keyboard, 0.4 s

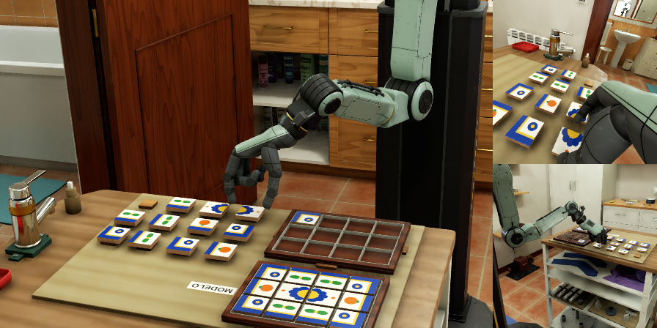R -26 735 1552, -16 92 -37, -94 -2 35, 37, tips 20 17 149, 19 95 150, 8 52 90, -13 48 79. Camera 790, -2 39 92, 100 5 0

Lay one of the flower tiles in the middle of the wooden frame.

> d2 f21 x1 thumb 1 2 0 index 0 -1 0
